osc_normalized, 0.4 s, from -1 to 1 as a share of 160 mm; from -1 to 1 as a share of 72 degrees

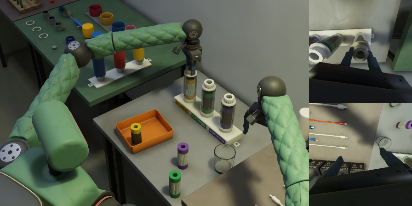R 591 -453 233, 0 0 -100, 0 100 0, 110. L 920 34 124, 0 0 -100, 56 83 0, 41. Camera -467 -785 1292, 61 45 -65, 58 -81 -2

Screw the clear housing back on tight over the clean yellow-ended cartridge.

[0.000, 0.000, 0.000, 0.000, 0.000, 0.000, -1.00, -0.001, -0.002, -0.001, 0.000, 0.000, -0.005, 0.02]
